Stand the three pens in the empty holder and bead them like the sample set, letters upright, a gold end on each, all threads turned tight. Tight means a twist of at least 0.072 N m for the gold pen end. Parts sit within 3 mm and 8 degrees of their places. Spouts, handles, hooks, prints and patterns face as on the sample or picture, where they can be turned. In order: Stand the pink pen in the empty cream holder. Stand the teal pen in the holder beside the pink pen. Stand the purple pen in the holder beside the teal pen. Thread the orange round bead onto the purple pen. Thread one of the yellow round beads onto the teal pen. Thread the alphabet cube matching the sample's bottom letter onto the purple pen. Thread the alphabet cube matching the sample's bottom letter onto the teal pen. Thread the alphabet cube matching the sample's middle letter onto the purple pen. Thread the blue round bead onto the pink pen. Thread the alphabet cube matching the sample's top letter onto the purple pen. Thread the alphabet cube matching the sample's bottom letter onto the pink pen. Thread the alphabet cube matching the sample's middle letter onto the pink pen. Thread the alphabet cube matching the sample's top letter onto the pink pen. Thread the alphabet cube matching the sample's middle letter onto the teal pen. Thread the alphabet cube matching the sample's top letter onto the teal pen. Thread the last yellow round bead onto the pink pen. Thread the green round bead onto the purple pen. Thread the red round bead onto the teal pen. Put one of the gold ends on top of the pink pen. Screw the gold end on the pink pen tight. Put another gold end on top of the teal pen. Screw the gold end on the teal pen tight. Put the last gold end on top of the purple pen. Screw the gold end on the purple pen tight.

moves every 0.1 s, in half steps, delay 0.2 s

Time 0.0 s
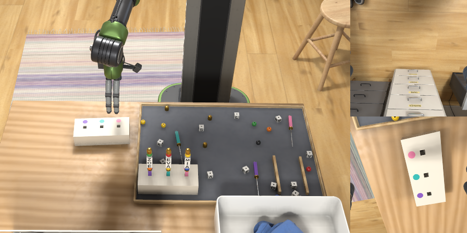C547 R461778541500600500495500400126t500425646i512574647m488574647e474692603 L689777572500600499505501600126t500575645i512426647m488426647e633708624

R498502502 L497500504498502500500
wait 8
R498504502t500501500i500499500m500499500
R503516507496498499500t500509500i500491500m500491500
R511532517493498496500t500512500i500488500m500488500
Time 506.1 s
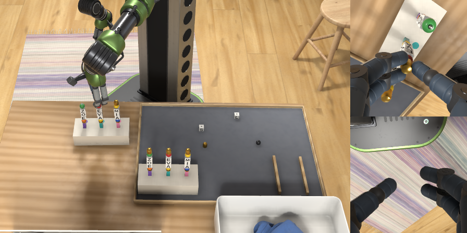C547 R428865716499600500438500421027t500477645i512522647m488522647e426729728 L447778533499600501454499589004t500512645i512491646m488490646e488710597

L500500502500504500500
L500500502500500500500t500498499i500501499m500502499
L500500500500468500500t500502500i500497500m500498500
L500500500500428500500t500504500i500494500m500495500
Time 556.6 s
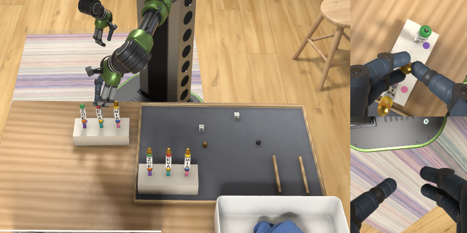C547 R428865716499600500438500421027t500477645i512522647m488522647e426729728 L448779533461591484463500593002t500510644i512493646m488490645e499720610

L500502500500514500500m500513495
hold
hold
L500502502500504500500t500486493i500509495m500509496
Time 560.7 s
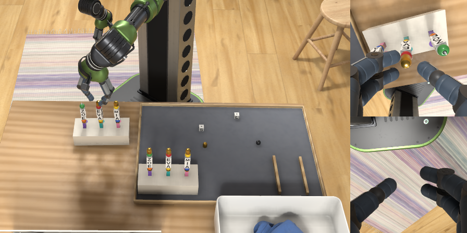C547 R428865716499600500438500421027t500477645i512522647m488522647e426729728 L447776532500600500404500529020t500519646i512482646m488482646e494718608

L500518500t500498500
L500512502t500497499i500502500m500502500
L500506502t500501500i500501500m500501500
hold
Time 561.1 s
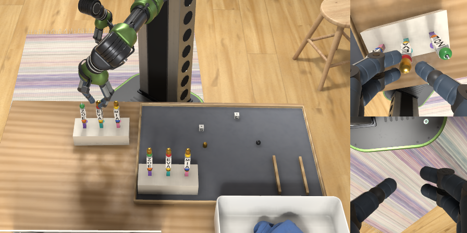C547 R428865716499600500438500421027t500477645i512522647m488522647e426729728 L447779532500600500404500529016t500516645i512484646m488484646e494718608

L502502502t500497500i500503500m500504500
Li500504500
Lt500496500i500504500m500505500
Lt500496500i500504500m500505500
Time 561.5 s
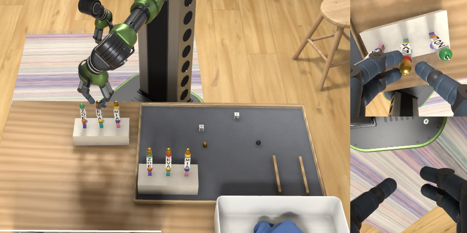C547 R428865716499600500438500421027t500477645i512522647m488522647e426729728 L447779532500600500404500529013t500515645i512485646m488486646e494718608

Lt500501500i500504500m500502500
Li500504500m500499500
Li500505500
Li500505500m500499500
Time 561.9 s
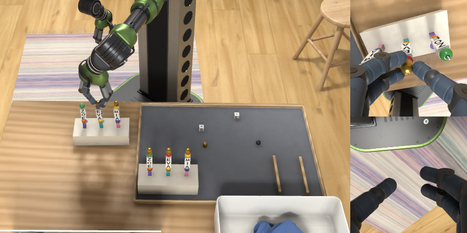C547 R428865716499600500438500421027t500477645i512522647m488522647e426729728 L447779532500600500404500529007t500514645i512490647m488489647e494718608

Lt500497499i500501499m500504499
Li500500499
Li500500499
hold
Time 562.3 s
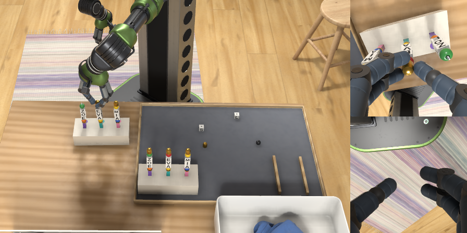C547 R428865716499600500438500421027t500477645i512522647m488522647e426729728 L447779532500600500404500529006t500514645i512493646m488489647e494718608

Lt500497499i500501499
hold
L500500502500498500500
L502500502500490500500i500501500m500504499
L502500502500482500500t500497499
L502500502500476500500
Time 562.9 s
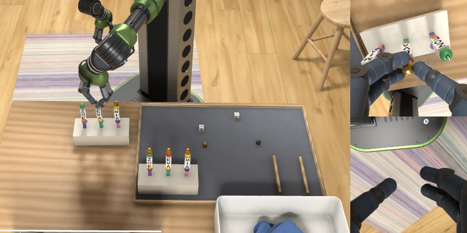C547 R428865716499600500438500421027t500477645i512522647m488522647e426729728 L447779532500600500404500529006t500513645i512493645m488489647e494718608

L502500502500472500500m500504498
L500502502500472500500
L500500500498472500500t500496499m500505498
L500500500498472500500
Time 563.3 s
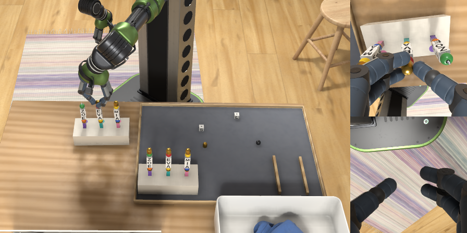C547 R428865716499600500438500421027t500477645i512522647m488522647e426729728 L447779532500600500401500514005t500513645i512493646m488489647e495719610

L502500500500472500500t500497499m500504499
L500500500500476500500t500499500m500501500
L500502500500480500500t500501500i500499500m500499500
L500502502500484500500t500503500i500497500m500498499
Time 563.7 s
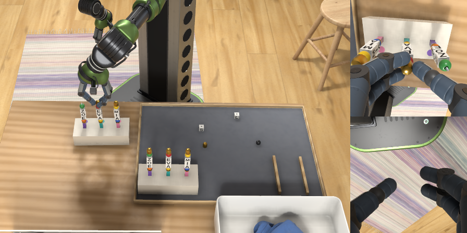C547 R428865716499600500438500421027t500477645i512522647m488522647e426729728 L447779532500600500400500496005t500513645i512493646m488489647e495721613

L502502502500484500500t500504500i500496500m500497499
Lt500505500i500495500m500496500
Lt500503500i500495500m500496500
Li500493501
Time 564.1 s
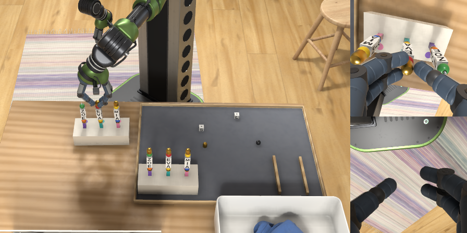C547 R428865716499600500438500421027t500477645i512522647m488522647e426729728 L447779532500600500401500486010t500516645i512491646m488486646e496721615

hold
hold
L500494502
L500488502i500499500
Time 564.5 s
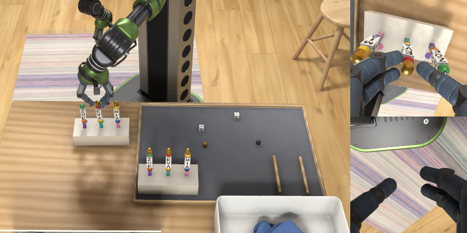C547 R428865716499600500438500421027t500477645i512522647m488522647e426729728 L447779532500600500401500485017t500518645i512484646m488483647e496721615

L500482502i500499500
L502478502
L502484502
L502492502
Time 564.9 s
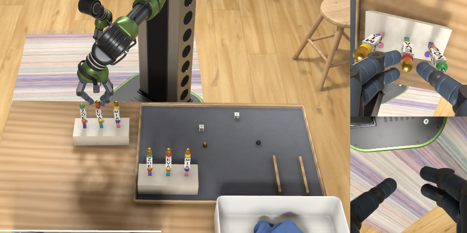C547 R428865716499600500438500421027t500477645i512522647m488522647e426729728 L447777532500600500401500485018t500518645i512483646m488483647e496721615

hold
hold
hold
L500508502
L500516502t500501500
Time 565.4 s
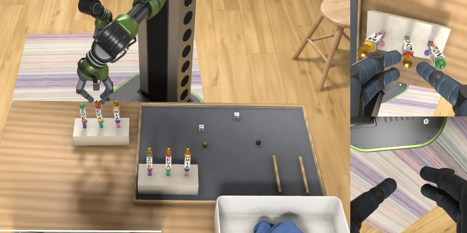C547 R428865716499600500438500421027t500477645i512522647m488522647e426729728 L447775532500600500401500485018t500518645i512483646m488483647e496721615

L500522502t500498499i500502499m500503499
L500522502t500499500i500502500m500502500
L500516502t500498500i500502500
L500508502t500496499i500504499m500503499
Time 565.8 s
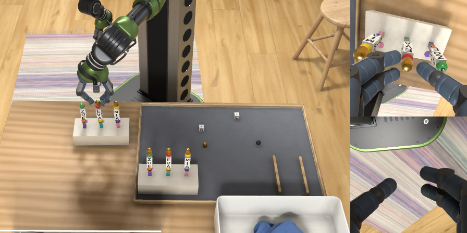C547 R428865716499600500438500421027t500477645i512522647m488522647e426729728 L447778532500600500401500485017t500518645i512483646m488484646e496721615

Lt500500501i500500501m500500501
Lt500499500i500501500m500502500
Lt500499501i500501501m500502501
Lt500496500i500505500m500505500
Lm500505500
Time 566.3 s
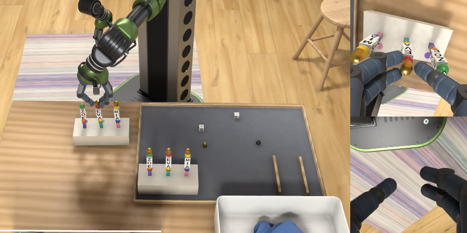C547 R428865716499600500438500421027t500477645i512522647m488522647e426729728 L447779532500600500401500485014t500516645i512485647m488485647e496721615

Lt500496500i500505500m500506500
Lt500501500i500505500m500501499
Li500505500m500500499
Lt500497499i500501499m500504499
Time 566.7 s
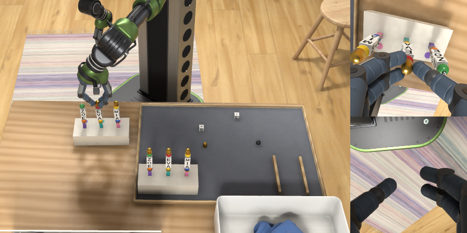C547 R428865716499600500438500421027t500477645i512522647m488522647e426729728 L447779532500600500401500485007t500513645i512489647m488489647e496721615

Lt500492497i500502498m500506498
Lt500493498i500501499m500505499
L500500502498498500500i500502499
L502500500498490500500t500496499i500503499
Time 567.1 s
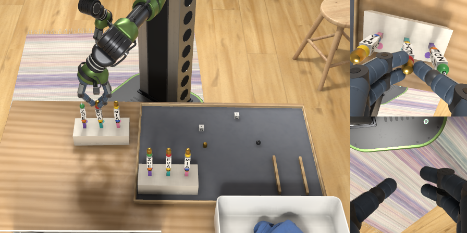C547 R428865716499600500438500421027t500477645i512522647m488522647e426729728 L447779532500600500401500485006t500513645i512491647m488490647e496721615

L504500501500480502500m500505498
L504500501500474502500
L504502501500472500500
L504502501500472500500t500495498
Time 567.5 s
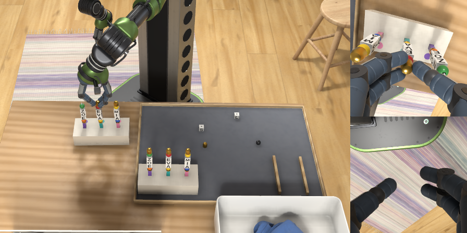C547 R428865716499600500438500421027t500477645i512522647m488522647e426729728 L447779532500600500402500479005t500512645i512491647m488490647e496722616

L502502500500474500500
L502500500498474500500
L500500500498474500500t500497499m500504499
L502500500500476500500t500499500i500501500m500502500
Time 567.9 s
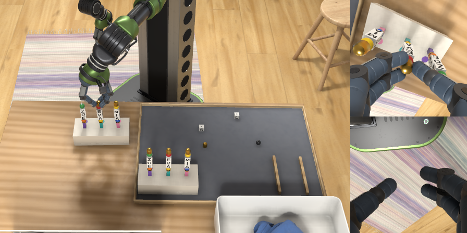C547 R428865716499600500438500421027t500477645i512522647m488522647e426729728 L447779532500600500407500463004t500512645i512491647m488490647e496723618

L502502502500480500500t500501500i500499500m500499500
L502502502500482500500t500502500i500497500m500498499
L500502502500484500500t500504500i500495500m500497499
Lt500505500i500494500m500496500
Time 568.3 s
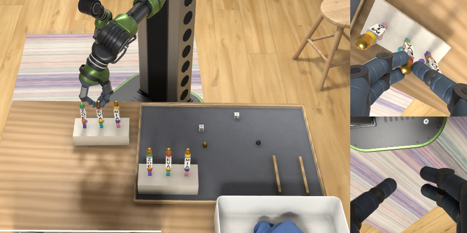C547 R428865716499600500438500421027t500477645i512522647m488522647e426729728 L447779532500600500414500449006t500513645i512491647m488488648e497723620

L500500500498494500500t500506500i500492500m500494500
Lt500503500i500495500m500496500
Lt500501500
hold
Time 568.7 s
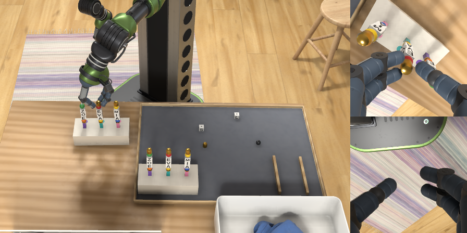C547 R428865716499600500438500421027t500477645i512522647m488522647e426729728 L447779532500600500418500443016t500518645i512486646m488484647e497724621

hold
L502496502
L502490502
L502482502
L502478502
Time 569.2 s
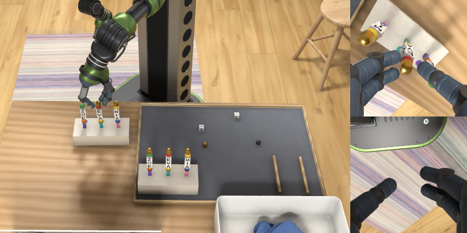C547 R428865716499600500438500421027t500477645i512522647m488522647e426729728 L447779532500600499418500443019t500519645i512483647m488482647e497724621

L500484502
L500492502
hold
hold
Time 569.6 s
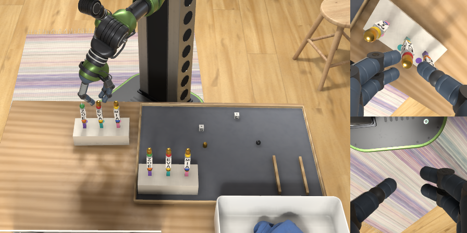C547 R428865716499600500438500421027t500477645i512522647m488522647e426729728 L447775532500600499418500443019t500519645i512483647m488482647e497724621

hold
L502492502
L506482501i500499500
L531480498500498500500
L560486494502496500500
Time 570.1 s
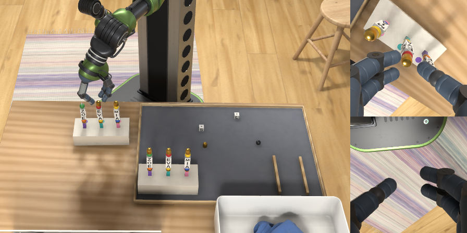C547 R428865716499600500438500421027t500477645i512522647m488522647e426729728 L447774532500600499418500443019t500519645i512483647m488482647e497724621

L593498493502494500500
L613506489500494500500
L625510489500492500500
L627510488500492500500
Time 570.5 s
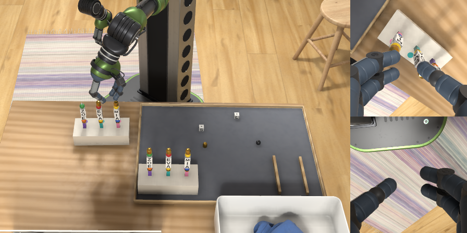C547 R428865716499600500438500421027t500477645i512522647m488522647e426729728 L459772530500600500420500440020t500519645i512482647m488482647e499724622

L627510490500492500500
L625510487500492500500
L625510487500492498500
L625510487500492498500
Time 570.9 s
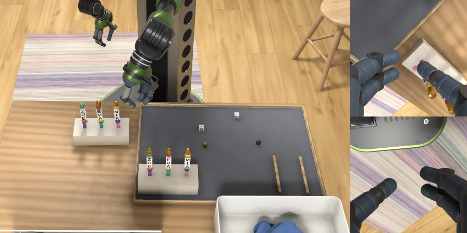C547 R428865716499600500438500421027t500477645i512522647m488522647e426729728 L482774527499600500423499437020t500519645i512482647m488482647e505726624

L627512488500492498500
L627514490500492500500
L625524489500492500500
L619536490500492500500
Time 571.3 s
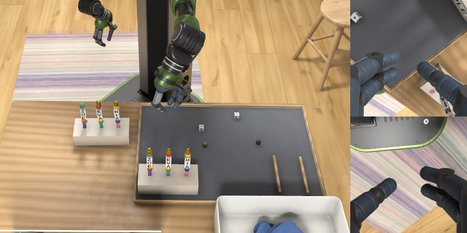C547 R428865716499600500438500421027t500477645i512522647m488522647e426729728 L505776524500600500426500433020t500519645i512482647m488482647e511725623

L604560491500492498500
L587580494500492498500
L562598495500494498500
L539602498498494498500
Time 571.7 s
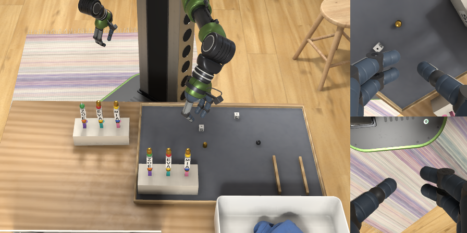C547 R428865716499600500438500421027t500477645i512522647m488522647e426729728 L526783522499600501429500429020t500519645i512482647m488482647e517723619

L518586500498494500500
L507562504
L502534502
hold
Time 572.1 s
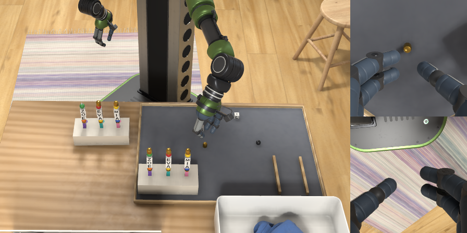C547 R428865716499600500438500421027t500477645i512522647m488522647e426729728 L533800521499600501432500426020t500519645i512482647m488482647e520721613

hold
hold
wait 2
L500514502
L500526502500500498500
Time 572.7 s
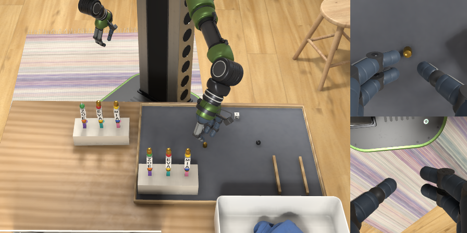C547 R428865716499600500438500421027t500477645i512522647m488522647e426729728 L533803521500600500432500426020t500519645i512482647m488482647e521721612

L500542502
L500548502
L500546502
L500534500
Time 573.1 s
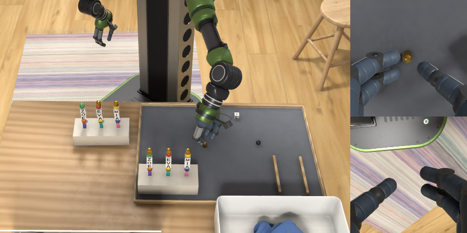C547 R428865716499600500438500421027t500477645i512522647m488522647e426729728 L533808521500600501433501426020t500519645i512482647m488482647e521720611

L500520502
hold
hold
Lt500496500i500504500m500505500
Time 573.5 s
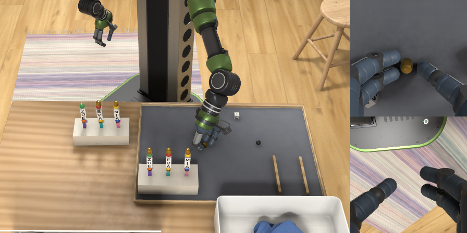C547 R428865716499600500438500421027t500477645i512522647m488522647e426729728 L533814521500600501432501426020t500519645i512482647m488482647e522717607

L500502502t500495500i500505500m500506500
Li500505500
Lt500495500i500505500m500506500
Lt500495500i500505500m500506500
Lt500495500i500505500m500506500
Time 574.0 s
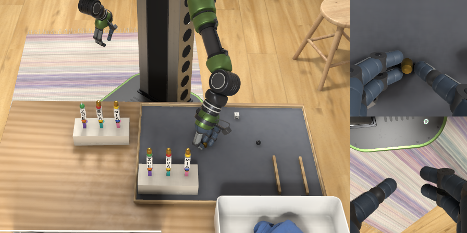C547 R428865716499600500438500421027t500477645i512522647m488522647e426729728 L533814521500600501432501426011t500515645i512486647m488487647e522717606

Lt500501500i500505500m500501499
Lt500498499i500501499m500503498
Lt500494498i500502499m500505498
Lt500490497i500504498m500508498
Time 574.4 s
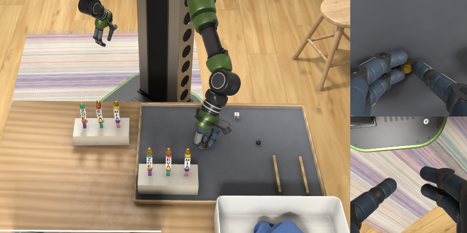C547 R428865716499600500438500421027t500477645i512522647m488522647e426729728 L533814521500600501432501426006t500512646i512490647m488490648e522717606

Li500505498
Lt500492497m500508497
L502502502t500492496i500506497m500509496
hold
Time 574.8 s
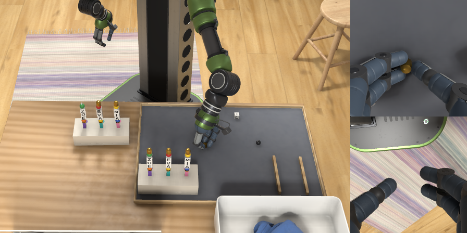C547 R428865716499600500438500421027t500477645i512522647m488522647e426729728 L532814521500600501432501426003t500511646i512490647m488490647e522717606

hold
Li500505498m500508497
hold
hold
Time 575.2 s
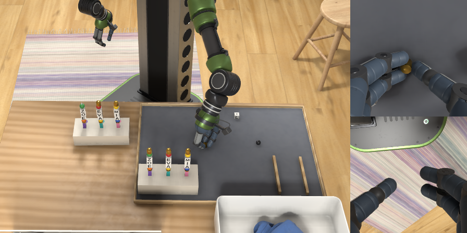C547 R428865716499600500438500421027t500477645i512522647m488522647e426729728 L533814521500600501432501426003t500511645i512491646m488491647e522717606

L500486502
L500466502
L498434502
L493408503
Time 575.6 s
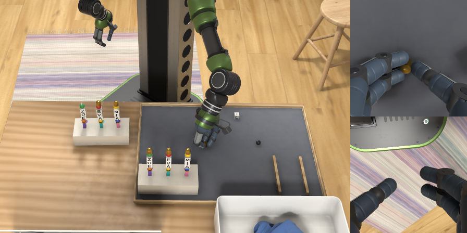C547 R428865716499600500438500421027t500477645i512522647m488522647e426729728 L533813521500600501433501426003t500511645i512491646m488490647e522718607

L483392505
L470386508
L449392510
L429402510
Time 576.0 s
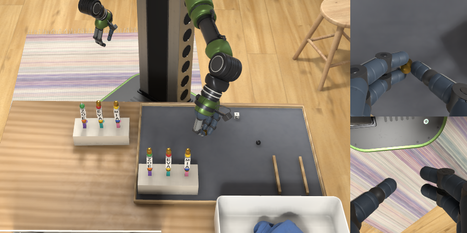C547 R428865716499600500438500421027t500477645i512522647m488522647e426729728 L531796521500600500433500426003t500511645i512491646m488490647e520722614

L410420512500502500500
L395438513
L385458515
L380472516
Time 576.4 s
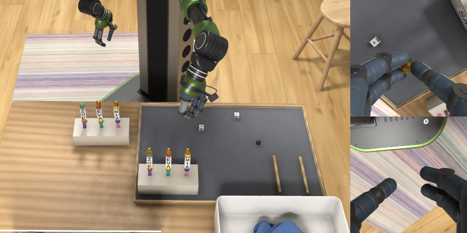C547 R428865716499600500438500421027t500477645i512522647m488522647e426729728 L518779523501600500432501427003t500511645i512491646m488490647e515724621

L378482515
L376486515
L376488515
L376490517
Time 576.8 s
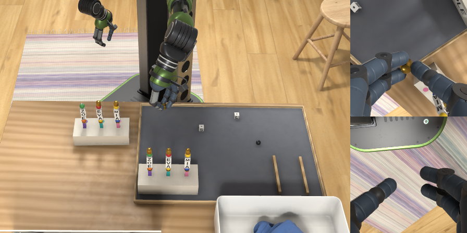C547 R428865716499600500438500421027t500477645i512522647m488522647e426729728 L496774526501600500432501427003t500511645i512491646m488490647e509726624

L376490515
L376488515
L376488515
L376488515500502502500
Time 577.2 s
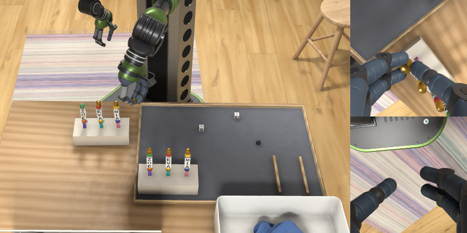C547 R428865716499600500438500421027t500477645i512522647m488522647e426729728 L473772528501600500432501427003t500511645i512491646m488490647e504726625

L376488515
L378490515
L383492514
L393500514
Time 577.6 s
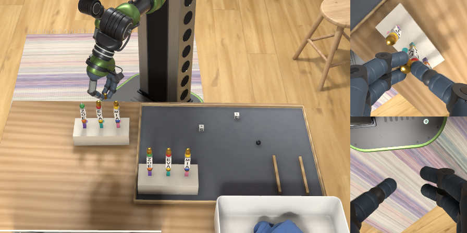C547 R428865716499600500438500421027t500477645i512522647m488522647e426729728 L450769531501600500431501427003t500511645i512491646m488490647e498724623

L424514511
L458526507
L487524505
L498514502
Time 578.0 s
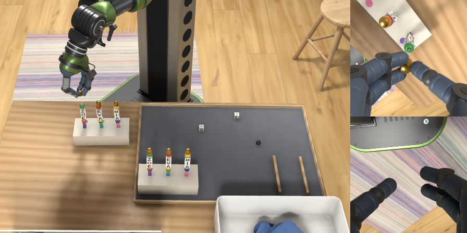C547 R428865716499600500438500421027t500477645i512522647m488522647e426729728 L433770533501600500431501427003t500511645i512491646m488490647e491722619

hold
hold
Li500504499m500509496
hold
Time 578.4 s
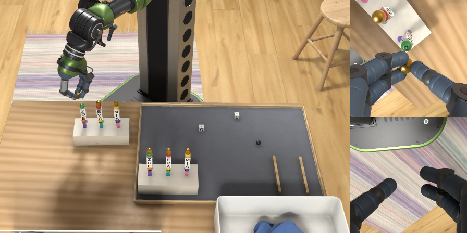C547 R428865716499600500438500421027t500477645i512522647m488522647e426729728 L432773533500600500431500427003t500511645i512491646m488490647e490722619

L504502501
L506506499
L509508498
L509508498
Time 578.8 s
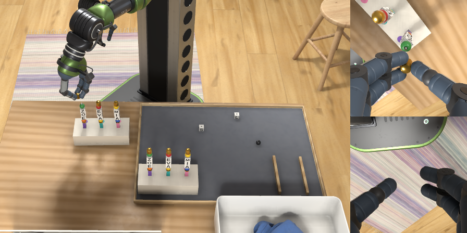C547 R428865716499600500438500421027t500477645i512522647m488522647e426729728 L432773533500600500431500427003t500511645i512491646m488491647e490722619

L509508496
L509508496
L509508498
L507508497
